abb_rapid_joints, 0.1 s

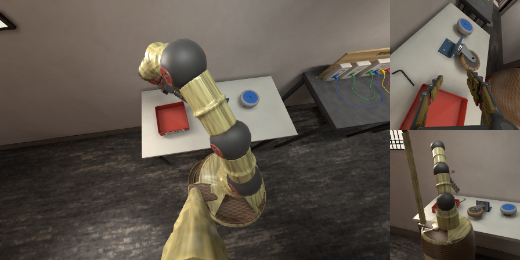R joints -39 37 10 87 -30 78 -75, 528 233 1020, -4 -67 -74, -77 -46 45, 66. Torso joints 259. Camera 33 196 1724, 36 -2 -93, -3 -100 0
MoveAbsJ [-39.3,37.0,10.4,87.0,-29.9,78.4,-74.7], vmax, fine, tool0;
g_MoveTo 66.3;
Set_torso [259.4];

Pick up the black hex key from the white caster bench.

MoveAbsJ [-33.2,38.5,8.6,83.4,-19.0,72.4,-97.3], vmax, fine, tool0;
g_MoveTo 26.4;
